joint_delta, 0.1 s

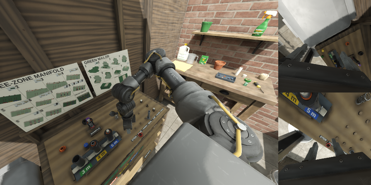R joints 99 31 -116 130 -68 -7 131, 395 -211 140, 0 1 -100, 83 -56 0, 46. L joints 141 46 -132 121 -71 27 -150, 441 352 346, 0 0 -100, 80 -60 0, 110. Torso joints 815. Base. Camera 115 -56 692, 58 -51 -64, -66 -75 0

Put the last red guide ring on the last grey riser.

R464559474527504441462500
